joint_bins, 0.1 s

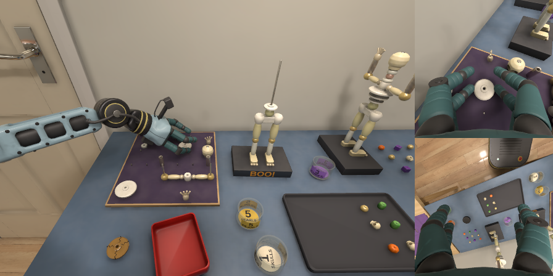R joints 162 45 -125 85 -45 116 125, 381 -280 298, 0 0 -100, 0 100 0, 112, tips 19 -66 131, 19 66 131, -19 66 131, -19 -66 131. L joints 99 77 -101 107 -69 38 -115, 558 248 35, 56 -56 -62, -71 -71 0, 31, tips 19 24 130, 19 -24 130, -19 -25 130, -19 27 131. Torso joints 448. Base. Head 20 37. Camera 134 30 402, 75 27 -61, 34 -94 0

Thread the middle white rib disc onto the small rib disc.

128 128 128 128 128 128 128 255 128 128 128 128 128 128 128 128 128 128 128 128 128 128 128 128 128 128 128 79 128 130 128 128 126 129 128 126 129 128 130 129 128 128 128 128 128 128
